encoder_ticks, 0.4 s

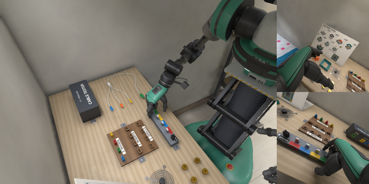R joints 4 28 -9 128 17 -79 39, 456 -203 28, 4 20 -98, 98 -19 0, 42, tips 15 8 125, 15 85 125, 6 44 74, -10 40 66, -21 39 60. L joints 21 33 6 143 37 -90 85, 471 193 283, 45 -66 -60, -81 -59 4, 96, tips 15 12 123, 21 -106 124, 4 -106 125, -13 -107 122, -28 -104 102. Torso joints 241. Base. Camera 847 171 737, -42 -55 -73, -78 63 -2
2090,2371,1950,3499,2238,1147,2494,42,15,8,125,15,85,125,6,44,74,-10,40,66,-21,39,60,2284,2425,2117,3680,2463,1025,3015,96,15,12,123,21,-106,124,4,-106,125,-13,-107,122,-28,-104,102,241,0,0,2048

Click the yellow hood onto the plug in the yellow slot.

2238,2351,1972,3405,2318,1102,2469,28,15,23,125,15,87,125,6,44,75,-10,40,65,-21,39,60,2285,2425,2115,3678,2462,1026,3015,96,15,12,123,21,-106,124,4,-106,125,-13,-107,122,-28,-104,102,241,0,0,2048
